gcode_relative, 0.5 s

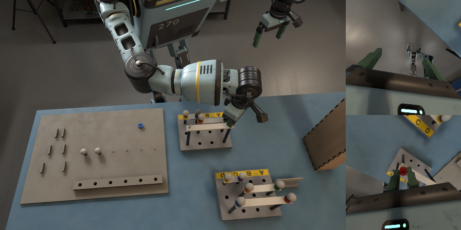R 586 -30 190, 0 0 -100, 40 -91 0, 21. L 332 300 229, 0 0 -100, 0 -100 0, 110. Base. Camera 881 -406 923, -47 23 -85, 44 90 0

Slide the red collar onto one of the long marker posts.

T1 G91 G1 X-0.2 Y-0.1 Z-12.5 A0.0 B0.0 C0.0 S0.2
